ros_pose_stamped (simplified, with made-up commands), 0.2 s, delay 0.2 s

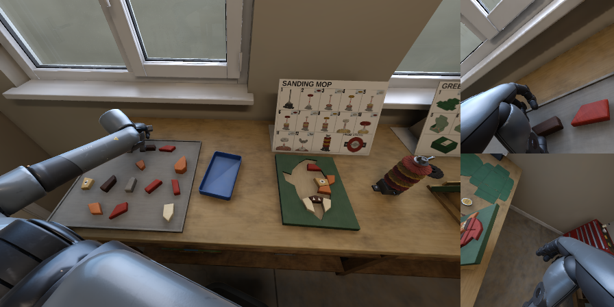R 488 -586 1219, -12 21 -97, -13 -97 -19, 96, tips 17 -13 122, 29 106 123, 6 107 125, -18 107 121. L 500 577 826, 0 0 -100, -81 -58 0, 30, tips 17 -14 108, 27 -78 109, 6 -44 75, -13 -41 66. Base. Head 22 48. Camera 123 29 1379, 62 25 -74, 37 -93 0
right_pose: {position: {x: 0.4883, y: -0.5859, z: 1.2192}, orientation: {x: -0.991, y: 0.059, z: 0.069, w: 0.102}}
right_gripper: {position: 0.0960}
right_thumb: {thumb_x: 0.0169, thumb_y: -0.0127, thumb_z: 0.1219}
right_index: {index_x: 0.0291, index_y: 0.1060, index_z: 0.1235}
right_middle: {middle_x: 0.0056, middle_y: 0.1070, middle_z: 0.1246}
right_ring: {ring_x: -0.0180, ring_y: 0.1068, ring_z: 0.1211}
left_pose: {position: {x: 0.5000, y: 0.5765, z: 0.8261}, orientation: {x: 0.890, y: -0.456, z: -0.002, w: 0.001}}
left_gripper: {position: 0.0302}
left_thumb: {thumb_x: 0.0171, thumb_y: -0.0142, thumb_z: 0.1080}
left_index: {index_x: 0.0268, index_y: -0.0780, index_z: 0.1092}
left_middle: {middle_x: 0.0056, middle_y: -0.0440, middle_z: 0.0750}
left_ring: {ring_x: -0.0131, ring_y: -0.0406, ring_z: 0.0665}
base: {forward: 0.0000, left: 0.0000, turn_left: 0.000}
head: {pan: 0.384, tilt: 0.839}

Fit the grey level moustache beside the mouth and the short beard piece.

right_pose: {position: {x: 0.4884, y: -0.5858, z: 1.2193}, orientation: {x: -0.991, y: 0.059, z: 0.069, w: 0.102}}
right_thumb: {thumb_x: 0.0168, thumb_y: -0.0127, thumb_z: 0.1219}
left_pose: {position: {x: 0.4998, y: 0.5763, z: 0.8187}, orientation: {x: 0.891, y: -0.454, z: 0.000, w: 0.000}}
left_gripper: {position: 0.0242}
left_thumb: {thumb_x: 0.0171, thumb_y: -0.0192, thumb_z: 0.1080}
left_index: {index_x: 0.0258, index_y: -0.0730, index_z: 0.1092}
left_middle: {middle_x: 0.0056, middle_y: -0.0437, middle_z: 0.0751}
left_ring: {ring_x: -0.0134, ring_y: -0.0406, ring_z: 0.0658}
base: {forward: 0.0000, left: 0.0001, turn_left: 0.000}
head: {pan: 0.382, tilt: 0.839}
